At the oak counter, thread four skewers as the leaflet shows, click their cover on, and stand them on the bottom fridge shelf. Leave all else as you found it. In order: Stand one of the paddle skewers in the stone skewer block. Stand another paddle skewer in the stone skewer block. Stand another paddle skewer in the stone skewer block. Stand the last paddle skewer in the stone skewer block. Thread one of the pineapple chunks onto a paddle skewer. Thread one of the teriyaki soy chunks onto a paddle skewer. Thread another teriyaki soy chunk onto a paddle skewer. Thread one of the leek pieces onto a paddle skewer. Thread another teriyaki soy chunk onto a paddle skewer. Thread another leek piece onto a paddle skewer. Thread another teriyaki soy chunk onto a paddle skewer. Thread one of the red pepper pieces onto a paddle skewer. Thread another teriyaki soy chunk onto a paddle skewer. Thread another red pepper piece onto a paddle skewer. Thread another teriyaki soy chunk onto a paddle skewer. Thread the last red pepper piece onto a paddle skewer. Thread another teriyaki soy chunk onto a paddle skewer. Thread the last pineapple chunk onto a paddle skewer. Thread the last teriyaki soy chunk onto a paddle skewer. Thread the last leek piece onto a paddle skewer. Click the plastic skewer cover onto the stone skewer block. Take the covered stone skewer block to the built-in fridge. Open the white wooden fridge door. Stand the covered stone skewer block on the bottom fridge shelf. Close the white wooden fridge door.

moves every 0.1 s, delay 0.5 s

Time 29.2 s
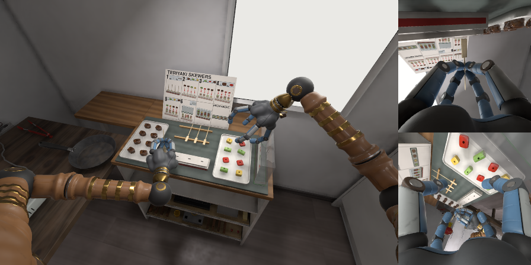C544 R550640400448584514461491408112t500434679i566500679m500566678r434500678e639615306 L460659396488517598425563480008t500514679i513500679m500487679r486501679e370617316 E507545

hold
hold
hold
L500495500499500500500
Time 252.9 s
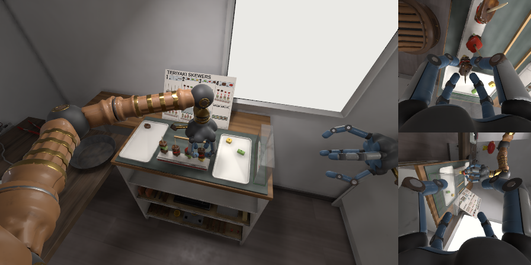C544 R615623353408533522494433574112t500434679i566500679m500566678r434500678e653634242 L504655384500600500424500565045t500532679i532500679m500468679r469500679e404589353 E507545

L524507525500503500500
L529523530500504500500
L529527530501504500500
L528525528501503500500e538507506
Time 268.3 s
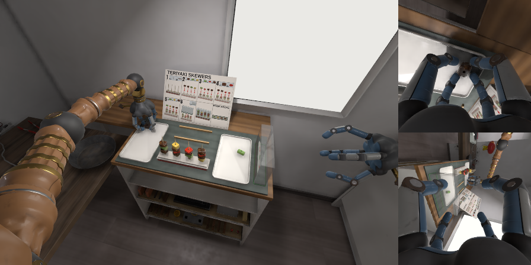C544 R615623353408533522494433574112t500434679i566500679m500566678r434500678e654634242 L424680451500600500424500565042t500530679i531500679m500469679r469500679e400593350 E507545

Lt500488494i488500491m501517491r513500491
Lt500489495i488500493m500516492r513499493
Li488500494m500515493r512499494
L499495499
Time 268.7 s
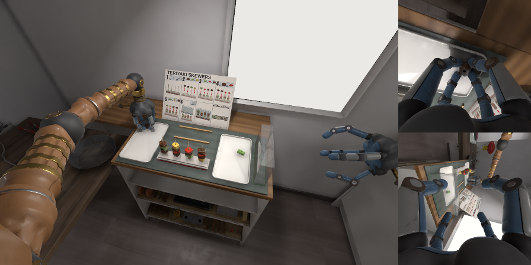C544 R615623353408533522494433574112t500434679i566500679m500566678r434500678e654634242 L424680451500600500424500565034t500526681i523500682m500472682r476500681e400593350 E507545

L499487499
L503479495
L509472490e490487498
L518471481e486487497
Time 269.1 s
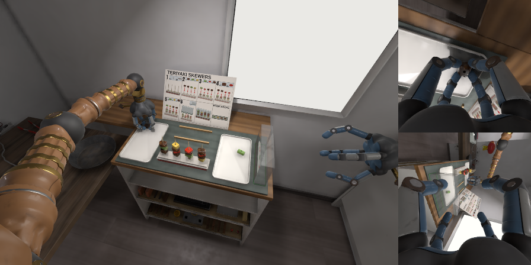C544 R615623353408533522494433574112t500434679i566500679m500566678r434500678e654634242 L424680451500600500424500565032t500525680i523500679m500473680r477501679e400593350 E507545

L528474472e484492493
L534477466e486496493
L536477464e490496495
L536477464e494494498
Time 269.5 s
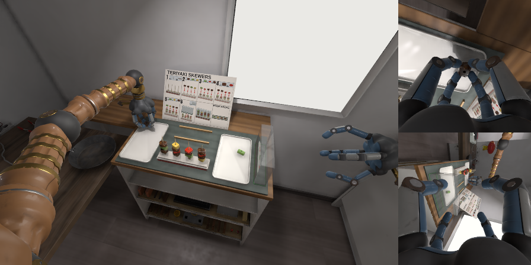C544 R615623353408533522494433574112t500434679i566500679m500566678r434500678e654634242 L426672449500600501424499565032t500525680i523500679m500473680r477500679e396589348 E507545

L536478464
L536478464
L536477464
L536477464e504492504
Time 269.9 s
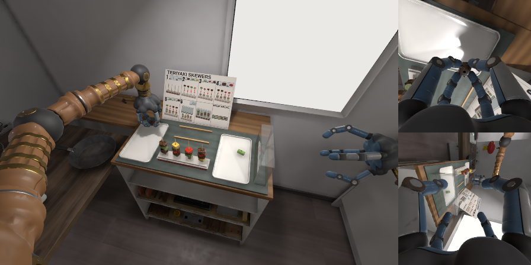C544 R615623353408533522494433574112t500434679i566500679m500566678r434500678e654634242 L438663438499600501424499565032t500525680i523500679m500473680r477500679e389587345 E507545

L537477464i489501495
L536477465
L536478465
L533479467
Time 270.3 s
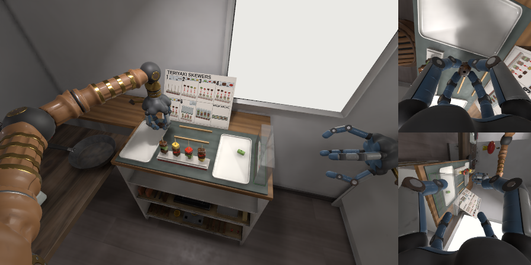C544 R615623353408533522494433574112t500434679i566500679m500566678r434500678e654634242 L454653422499600501424499565032t500525680i523500679m499473680r477500679e385584343 E507545

L530481471e514492509
L526484474e512490508
L522486478e514495508
L517488482e511498506
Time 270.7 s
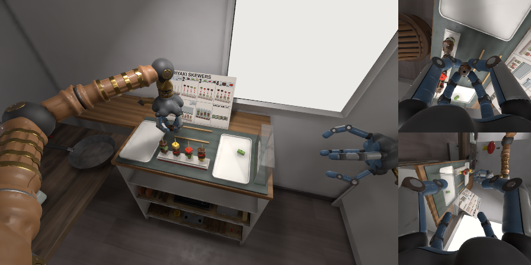C544 R615623353408533522494433574112t500434679i566500679m500566678r434500678e654634242 L470643407499600501424499565032t500525680i523500679m500473680r477500679e386581345 E507545

L513491486
L509494490
L505496493
L502497496
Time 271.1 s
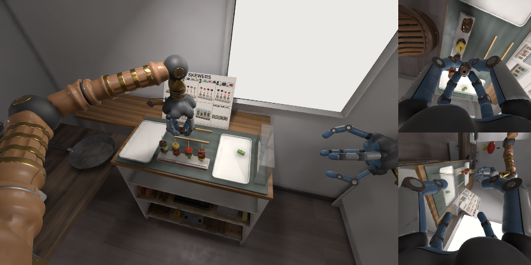C544 R615623353408533522494433574112t500434679i566500679m500566678r434500678e654634242 L483635395499600501424499565032t500525680i523500679m500473680r477500679e390577348 E507545

hold
hold
hold
hold
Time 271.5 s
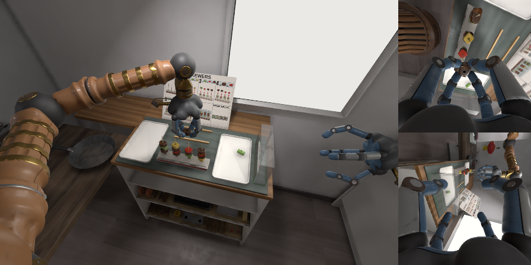C544 R615623353408533522494433574112t500434679i566500679m500566678r434500678e654634242 L489632390500600500424499565032t500525680i523500679m500473680r477500679e393576350 E507545

hold
L499506499r512498494
L498513499
L498515499
L498513499
L498511499
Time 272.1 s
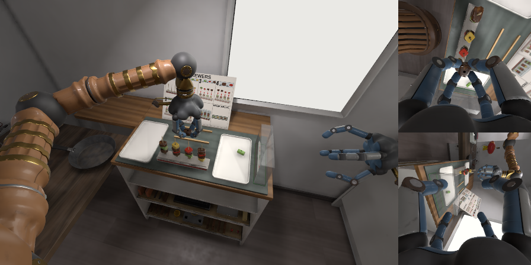C544 R615623353408533522494433574112t500434679i566500679m500566678r434500678e654634242 L490632390500600500424500565032t500525680i523500679m500473680r477500679e394576350 E507545

L498509499
L499508498
L499509498e501502500
L499510499
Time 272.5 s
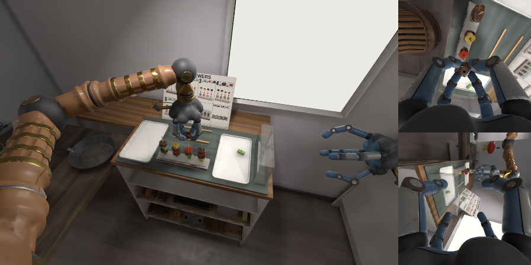C544 R615623353408533522494433574112t500434679i566500679m500566678r434500678e654634242 L489637390500600500424500565032t500525680i523500679m500473680r477500679e394579350 E507545

L498511499
L498517498
L498521498
L499521498
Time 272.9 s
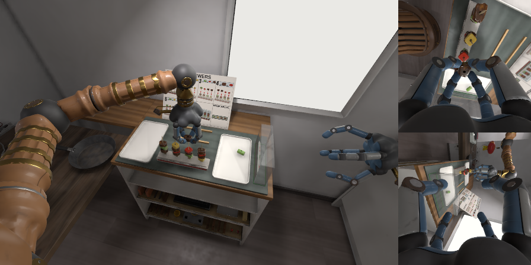C544 R615623353408533522494433574112t500434679i566500679m500566678r434500678e654634242 L489641390500600500424500565032t500525680i523500679m500473680r477500679e394582349 E507545

L499517498
L499512498i489502495m501516492
L498506499
L499502499
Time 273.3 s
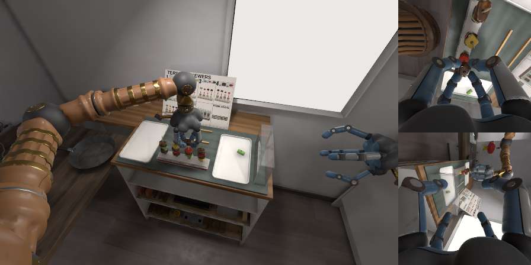C544 R615623353408533522494433574112t500434679i566500679m500566678r434500678e653634242 L489649390500600500424500565032t500525680i523500679m500473680r477500679e393585349 E507545

hold
hold
hold
Lt500495497i494501497m500508496r506499497
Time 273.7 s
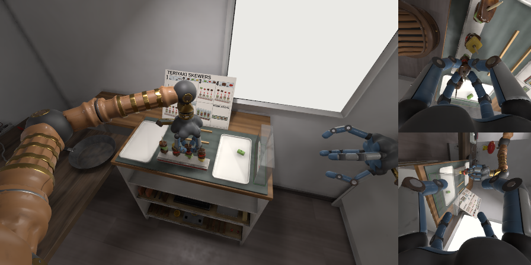C544 R615623353408533522494433574112t500434679i566500679m500566678r434500678e653634242 L489655389500600500424500565032t500525680i523501679m500473680r477500679e393589348 E507545

Lt500499500i499500500m500501500r501500500
Lt500501500i501500500m500499500r499500500
Lt500502500i502500500m500499500r498500500
Lt500502499i502500499m500498499r498500499
Lt500503499i503500499m500498499r497500499
Lt500505500i506500500m500495500r493500500
Lt500504500m500497500
hold
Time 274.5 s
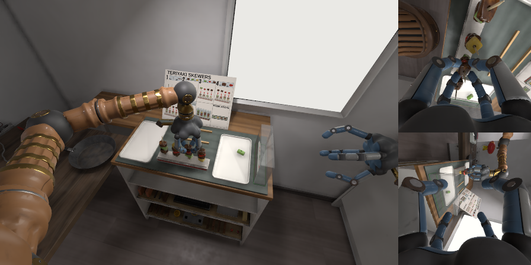C544 R615623353408533522494433574112t500434679i566500679m500566678r434500678e653634242 L489656389500600500424500565035t500526680i525501680m500472680r476500679e393590347 E507545

Lm500500499
L498494499
L498486499
L499476499t500499500e501485504
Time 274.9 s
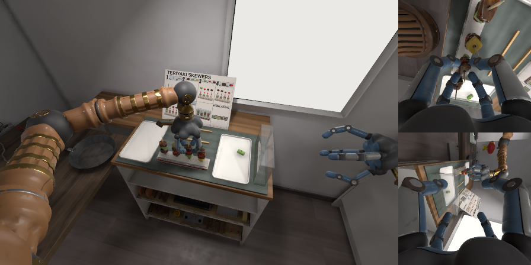C544 R615623353408533522494433574112t500434679i566500679m500566678r434500678e653634242 L489656389500600500424500565041t500530679i528501679m500470679r473500678e393590347 E507545

L499466499e501479505
L505462500500501500500e509480508
L516466502500503500500e519481512
L529478505499504500500e531485516
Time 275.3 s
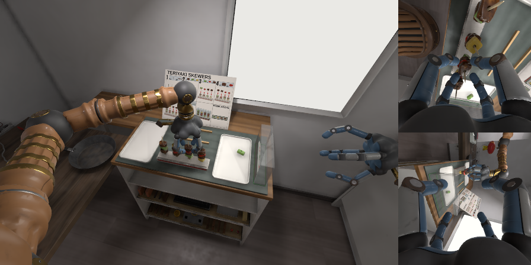C544 R615623353408533522494433574112t500434679i566500679m500566678r434500678e653634242 L489655389500600500424500565045t500532679i532501679m500468679r468500679e393589347 E507545

L542494508500504500500
L549504509500504500500
L551507508500504500500
L551506508501504499500e551498513
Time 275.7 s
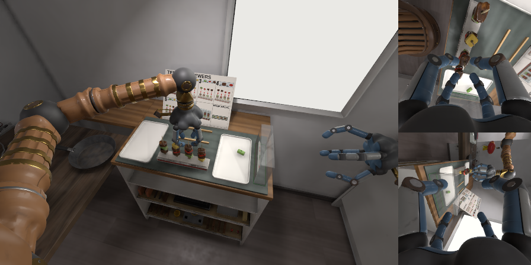C544 R615623353408533522494433574112t500434679i566500679m500566678r434500678e654634242 L490642389500600501424500565044t500531679i532501679m500468679r468500679e394582349 E507545

L550506508501504499500
L549506509501504499500
L549507509501504499500
L547507509502504499500e550500502
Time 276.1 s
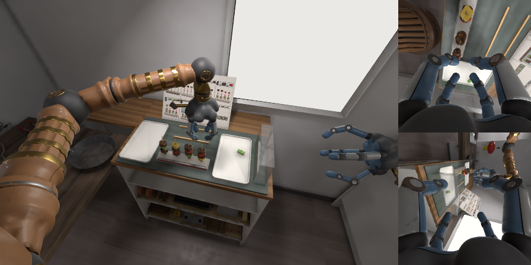C544 R615623353408533522494433574112t500434679i566500679m500566678r434500678e654634242 L507637393499600500428500570044t500531679i532501679m500468679r468500679e410578357 E507545

L545508508502504499500e549498500
L538513506501504499500e544502498
L529522504501504500500
L518528503502503499500
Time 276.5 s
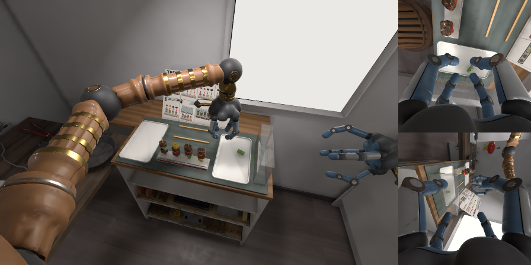C544 R615623353408533522494433574112t500434679i566500679m500566678r434500678e653634242 L529640397499600499433500574044t500531679i532501679m500468679r468500679e432578361 E507545

L508531502502503499500
L501531501501503499500
L499529499
L499525499501501499500e503512497
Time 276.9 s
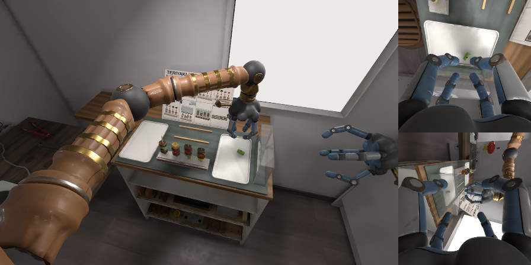C544 R614623353408533522494433574112t500434679i566500679m500566678r434500678e653634242 L549644401499600499438501578044t500531679i532501679m500468679r468500679e452577362 E507545

L499522499501502500500e505510497
L499518499e505509497
L499516499e504508497
L498512499
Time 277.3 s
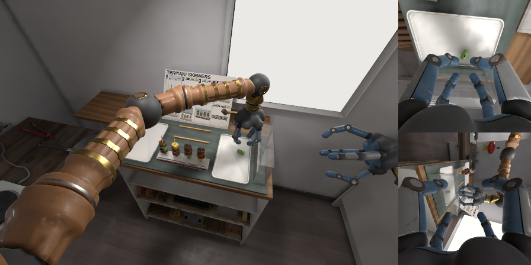C544 R614623353408533522494433574112t500434679i566500679m500566678r434500678e653634242 L555657403499600499442500581044t500531679i532501679m500468679r468500679e459584360 E507545

L498509499
L499506499
L499503499
hold
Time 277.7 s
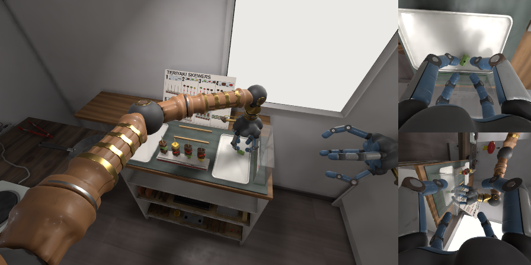C544 R614623353408533522494433574112t500434679i566500679m500566678r434500678e653634242 L555668403499600500443500582044t500531679i532501679m500468679r468500679e460589359 E507545

hold
hold
hold
L499506499500498499500
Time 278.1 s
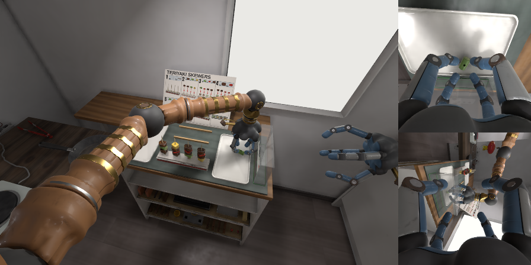C544 R614623353408533522494433574112t500434679i566500679m500566678r434500678e653634242 L555673403499600500443500582044t500531679i532501679m500468679r468500679e460591359 E507545

L498513499500496499500
L498514499500496500500
L499511499
L499508498
L499505499
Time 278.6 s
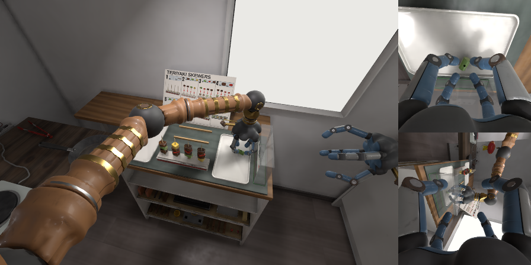C544 R614623353408533522494433574112t500434679i566500679m500566678r434500678e653634242 L555673403500600500443500582044t500531679i532501679m500468679r468500679e460591359 E507545

hold
L499500499
Li500499500
Lt500501500
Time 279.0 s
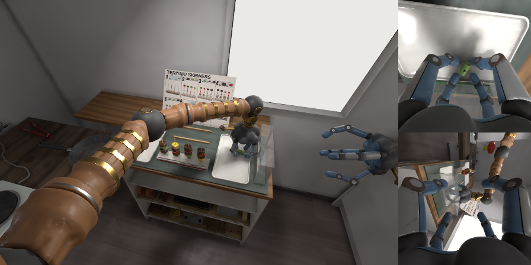C544 R614623353408533522494433574112t500434679i566500679m500566678r434500678e653634242 L555679403500600500439500580044t500531679i532501679m500468679r468500679e461595358 E507545

Lt500497500i497499500m500503500r503500500
Lt500491500i491500500m500508500r509500500
Lt500488500i488500500m500512500r512500500
Lt500487500i487500500m500512500r513500500
Lt500501499i487500499m500500499r513500499
Lt500494496i497500498m499507496r502500498
Lt500491494i495500495m500512493r503500496
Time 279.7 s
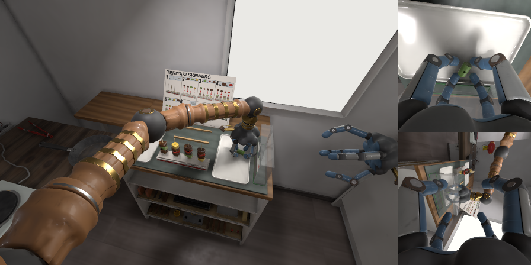C544 R614623353408533522494433574112t500434679i566500679m500566678r434500678e653634242 L555680403500600500439500580043t500531679i531500679m500468679r468500679e461595358 E507545

Lt500488494i492500492m500516492r507499493
Lm500515493
Li492500495
L498499499r506500497
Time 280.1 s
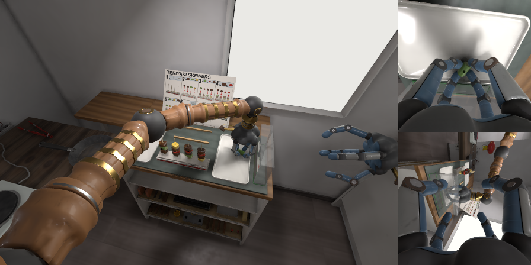C544 R614623353408533522494433574112t500434679i566500679m500566678r434500678e653634243 L555679403500600500439500580033t500525682i520500681m500472682r481500680e461595358 E507545

L498492499
L499482499e502489502
L499469499500499500500e501483504
L497460499500498500500e499480505
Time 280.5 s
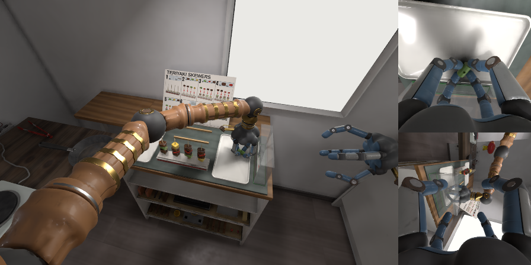C544 R614623353408533522494433574112t500434679i566500679m500566678r434500678e653634242 L555680403500600500439500580031t500524679i519500677m501473679r481500677e461595358 E507545

L487456498500497500500
L475457498500497500500i493500497m499515493r505500497
L460468498499497500500
L449479497499497500500e455493503
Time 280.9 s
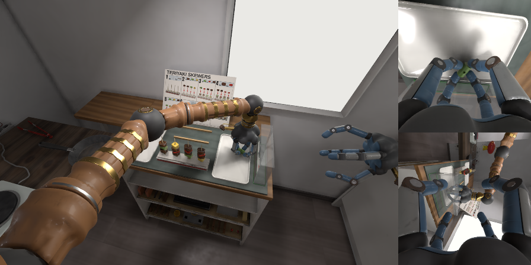C544 R614623353408533522494433574112t500434679i566500679m500566678r434500678e653634242 L555675403500600500439500579031t500524679i519500677m501473679r481500677e460591359 E507545

L445484497499497500500e450495500
L444484497499497501500e454496498
L445485497499497501500e454496495
L445485497499497500500e454496493
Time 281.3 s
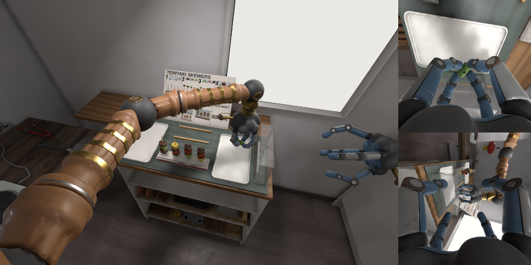C544 R614623353408532522494433574112t500434679i566500679m500566678r434500678e653634242 L549659402500600501436499577031t500524679i519500677m501473679r481500677e452585361 E507545

L445486497499497500500t500489495m498516493r504499498e456497491
L445486497499497501500e458497489
L445485497499497501500e458494487
L444485496e458493485
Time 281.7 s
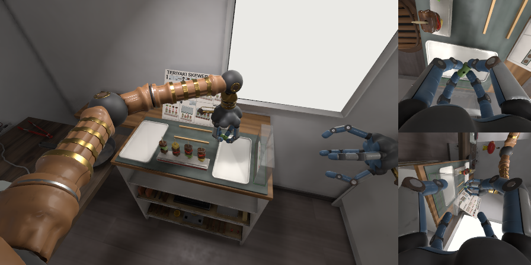C544 R614623353408533522494433574112t500434679i566500679m500566678r434500678e653634242 L527651401500600501433499574031t500524679i519500678m501473679r481500677e430583360 E507545

L445485497499498500500e459493483
L447485497499497500500
L452487497499497501500i495501497m500516492r505500498
L457488497499498501500
